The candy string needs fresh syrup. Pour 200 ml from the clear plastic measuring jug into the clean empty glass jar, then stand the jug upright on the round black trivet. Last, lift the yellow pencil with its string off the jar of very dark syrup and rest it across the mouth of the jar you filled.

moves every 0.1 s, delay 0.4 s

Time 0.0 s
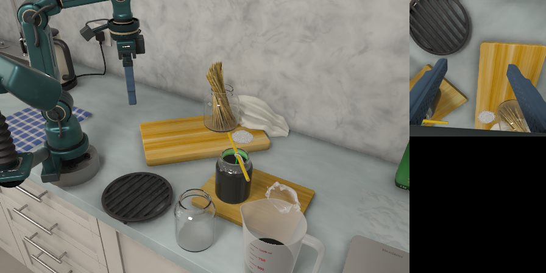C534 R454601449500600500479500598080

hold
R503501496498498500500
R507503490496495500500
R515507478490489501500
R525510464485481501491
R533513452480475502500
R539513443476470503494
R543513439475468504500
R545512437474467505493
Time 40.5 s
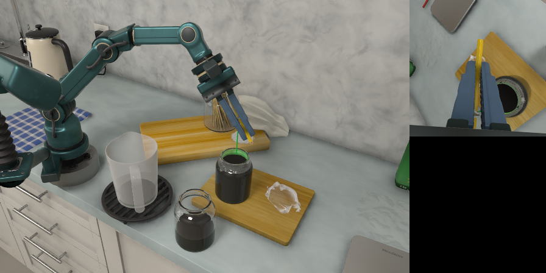C534 R523604409552578466415550485006

R476479473
R470484463500500501500
R467494455
R466502451
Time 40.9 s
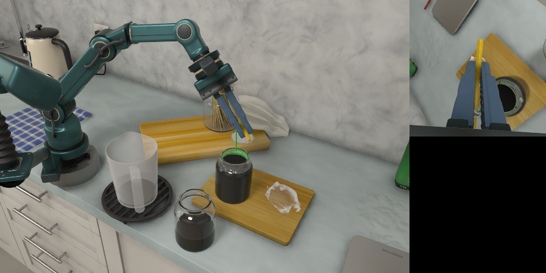C534 R521602407552578467415551485006

R466509449
R467514450
R469522452
R473529457499501500500
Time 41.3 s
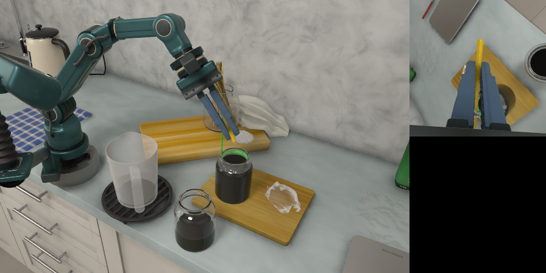C534 R512597396552578467415550485006

R481539469
R488546481
R494549491
R497549496
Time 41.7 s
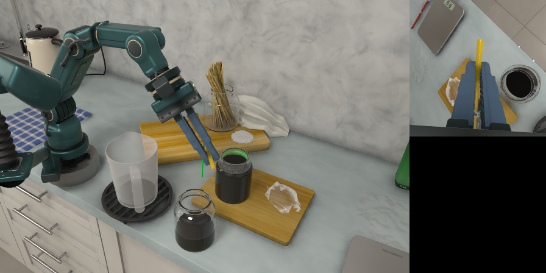C534 R502602381552579467415550485006

R499544499
R499538500
R499531501
R500525501
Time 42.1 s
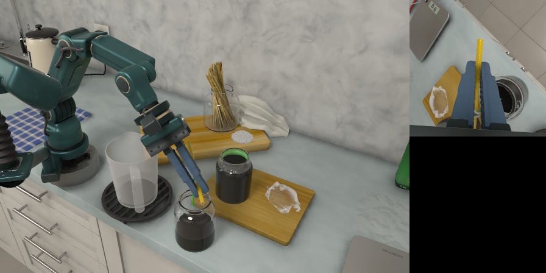C534 R498616374552578466415550485006

R500521500
R500518500
R500513500
R500509500
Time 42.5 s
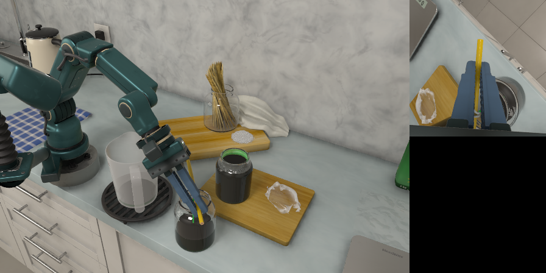C534 R498627374552578466415550486006

hold
hold
hold
hold
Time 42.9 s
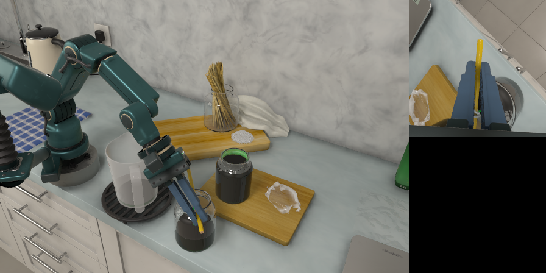C534 R498633374552578466415550486006

hold
hold
hold
R500500500500500500520
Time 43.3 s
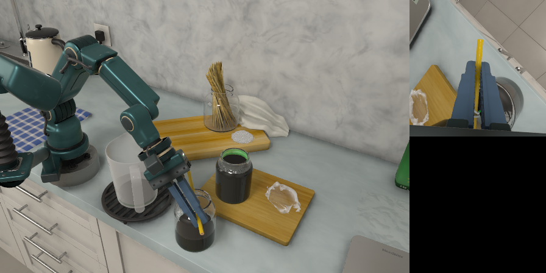C534 R498633374552578466415550486006

hold
hold
hold
hold
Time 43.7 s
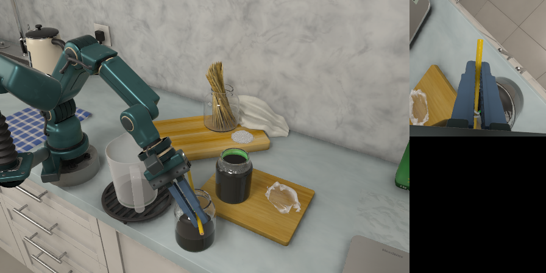C534 R498633374552578466415550486006

hold
R499499500
R498494501
R495486503500500500506
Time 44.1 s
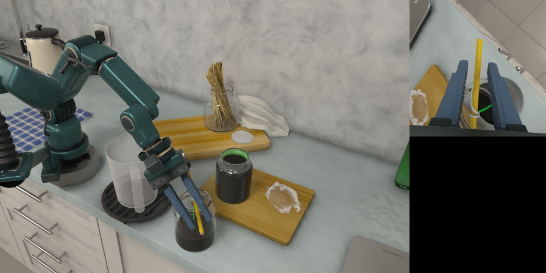C534 R498633374552578466415550486026

R491473506
R488462508500500500514
R486456509
R486458509500500500504
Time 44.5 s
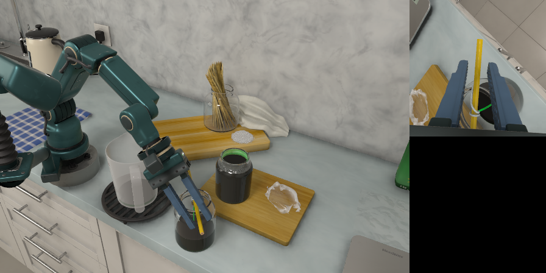C534 R498633374552578466415550486032

R489466507
R492476506
R495486503
hold
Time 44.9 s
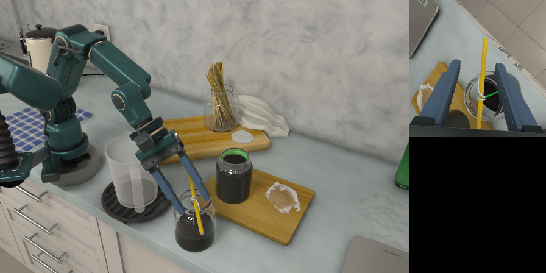C534 R494621377552578466415550485050

hold
hold
hold
hold
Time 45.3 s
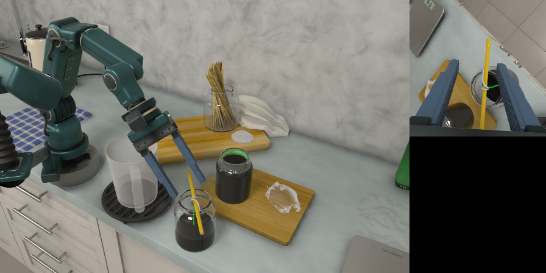C534 R492614378552578466415550485050

hold
hold
hold
hold
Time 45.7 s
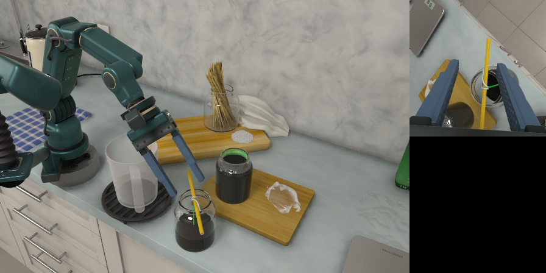C534 R492614378552578466415550486050

hold
hold
hold
hold
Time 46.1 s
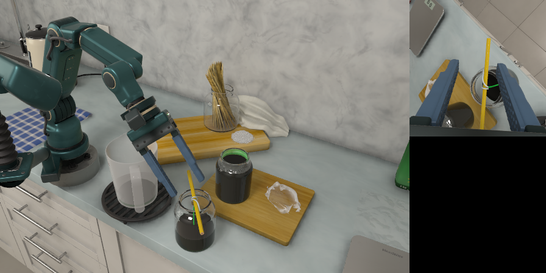C534 R492614378552578466415550486050

hold
hold
hold
hold
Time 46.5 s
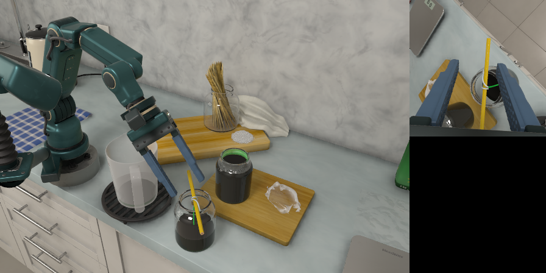C534 R492614378552578466415550486050

hold
hold
hold
hold
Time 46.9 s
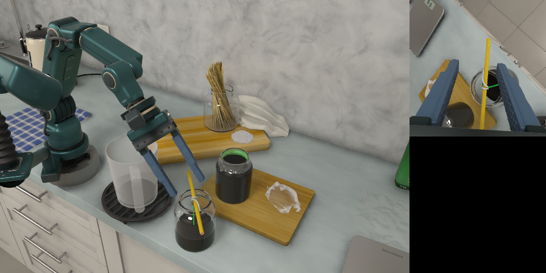C534 R492614378552578466415550486050

done
